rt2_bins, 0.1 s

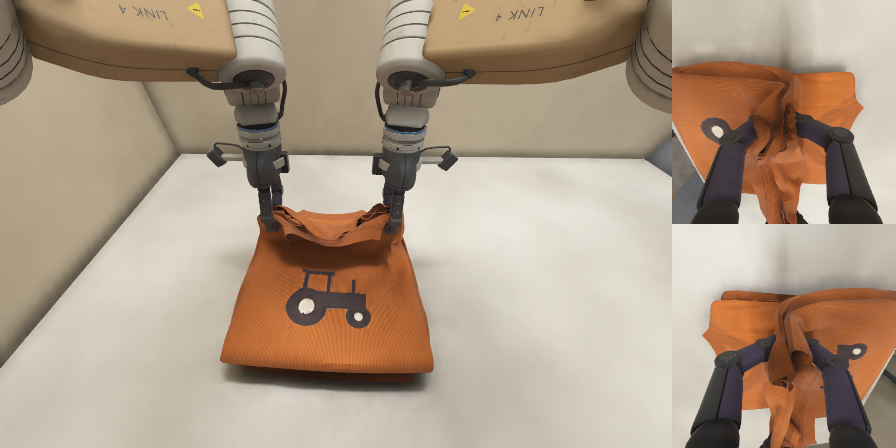R 442 -97 915, -13 0 -99, -99 2 13, 2, tips 0 -8 144, 0 10 145. L 447 112 916, -12 1 -99, 99 -2 -12, 3, tips 0 8 143, 0 -11 146. Base. Head 0 46. Camera 116 0 1250, 69 0 -72, 0 -100 0

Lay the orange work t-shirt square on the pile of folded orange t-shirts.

0 131 128 123 128 130 128 255 128 128 128 128 128 128 131 128 123 128 130 128 255 128 128 128 128 128 128 128 128 128 128 128
